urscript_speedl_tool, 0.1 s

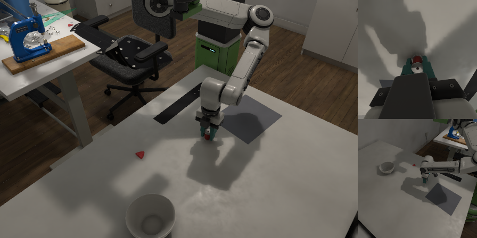R 116 866 808, 0 100 0, -84 0 54, 27. Camera 1690, 0 70 72, 100 0 0

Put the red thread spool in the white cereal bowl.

speedl(in_tool([0.023, -0.002, -0.098, 0.00, 0.00, 0.00]), a=5)
rq_move(255)
